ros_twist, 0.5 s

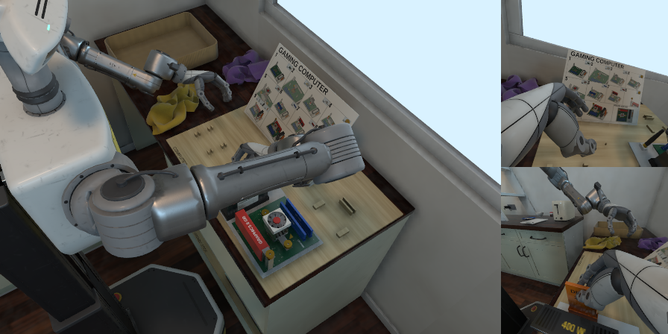R 445 46 132, -58 4 -81, 2 100 4, 1, tips 17 42 134, 26 60 135, 6 59 135, -11 47 60. L 530 302 185, 13 -76 -64, -99 -17 0, 54, tips 13 -16 134, 25 -86 135, 7 -86 135, -11 -87 132. Base. Camera 81 -602 1133, 33 51 -79, 84 -54 0

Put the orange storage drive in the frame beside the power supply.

right_twist: {linear: {x: 0.001, y: 0.004, z: -0.009}, angular: {x: -0.01, y: 0.00, z: 0.07}}
right_gripper: {position: 0.000}
right_thumb: {thumb_x: 0.000, thumb_y: 0.000, thumb_z: 0.000}
right_index: {index_x: 0.000, index_y: 0.000, index_z: 0.000}
right_middle: {middle_x: 0.000, middle_y: 0.000, middle_z: 0.000}
right_ring: {ring_x: 0.000, ring_y: 0.000, ring_z: 0.000}
left_twist: {linear: {x: 0.000, y: 0.000, z: 0.000}, angular: {x: 0.00, y: 0.00, z: 0.00}}
left_gripper: {position: 0.054}
left_thumb: {thumb_x: 0.000, thumb_y: 0.000, thumb_z: 0.000}
left_index: {index_x: 0.000, index_y: 0.000, index_z: 0.000}
left_middle: {middle_x: 0.000, middle_y: 0.000, middle_z: 0.000}
left_ring: {ring_x: 0.000, ring_y: 0.000, ring_z: 0.000}
cmd_vel: {linear: {x: 0.000, y: 0.000}, angular: {z: 0.000}}
